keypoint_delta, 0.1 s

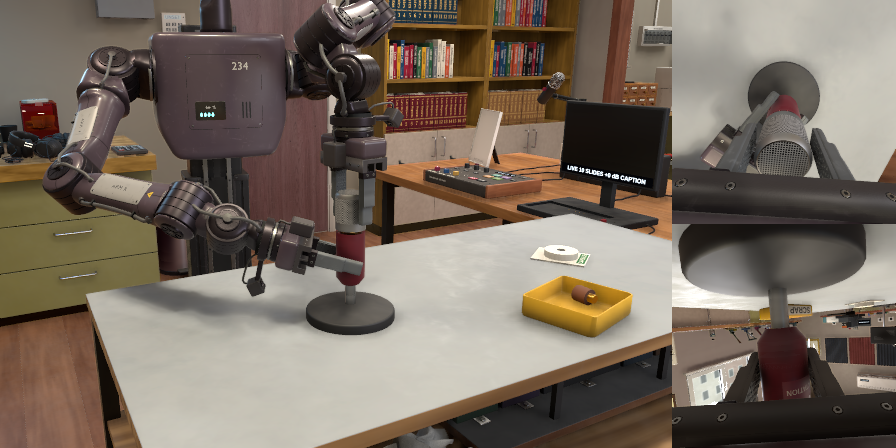R 28 318 935, 97 26 -1, 1 0 100, 46. L 25 237 937, 0 100 0, 58 0 -82, 57. Base. Camera 1212, 0 26 96, 100 0 0

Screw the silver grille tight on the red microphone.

R500500499501502509500502493 L500501500524499529475499471 B500500500
